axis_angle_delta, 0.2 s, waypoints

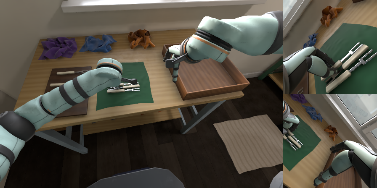R 488 -188 170, 0 0 -100, 100 0 0, 81, tips 13 -10 103, 18 89 104, 3 90 105. L 566 4 22, 0 0 -100, -100 3 0, 8, tips 14 -29 105, 18 -49 106, 3 -50 105. Base. Camera 201 -17 488, 52 -14 -84, -18 -98 5

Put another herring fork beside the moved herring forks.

right position: 0.0 0.0 0.0; rotation: -0.62 -0.78 0.05 0.1
left position: 0.0 0.1 -0.2; gripper: 0.0; thumb: 0.1 -1.7 -0.6; index: -0.1 1.3 -0.5; middle: 0.0 0.5 -0.2
base: -0.1 -0.1 0.0
